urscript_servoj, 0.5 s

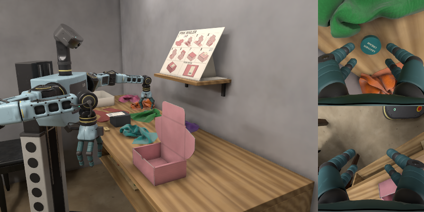R joints 90 102 -83 137 95 -94 -55, 307 -362 122, 0 0 -100, 2 100 0, 59, tips 19 -37 131, 19 38 131, -19 38 131, -19 -38 131. L joints 64 88 -72 52 87 -79 -33, 332 740 50, -1 14 -99, -100 -4 1, 60, tips 18 37 131, 19 -39 131, -19 -39 131, -19 40 131. Torso joints 625. Base. Camera 660 -1187 528, -12 97 -24, 99 12 0
servoj([1.5740, 1.7875, -1.4571, 2.3824, 1.6521, -1.6488, -0.9556]) # right
rq_move(120) # right
set_thumb([0.019, -0.037, 0.131]) # right
set_index([0.019, 0.038, 0.131]) # right
set_middle([-0.019, 0.038, 0.131]) # right
set_ring([-0.019, -0.038, 0.131]) # right
servoj([1.1132, 1.5372, -1.2584, 0.9152, 1.5254, -1.3752, -0.5675]) # left
rq_move(118) # left
set_thumb([0.018, 0.037, 0.131]) # left
set_index([0.019, -0.039, 0.131]) # left
set_middle([-0.019, -0.039, 0.131]) # left
set_ring([-0.019, 0.040, 0.131]) # left
set_torso([0.625])
set_base([0.000, 0.000, 0.0000])

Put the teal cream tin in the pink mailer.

set_thumb([0.019, -0.038, 0.131]) # right
set_ring([-0.019, -0.037, 0.131]) # right
servoj([1.0506, 1.5077, -1.2944, 0.8788, 1.5788, -1.2900, -0.5759]) # left
rq_move(120) # left
set_thumb([0.018, 0.038, 0.131]) # left
set_index([0.019, -0.037, 0.131]) # left
set_middle([-0.019, -0.038, 0.131]) # left
set_ring([-0.019, 0.038, 0.131]) # left
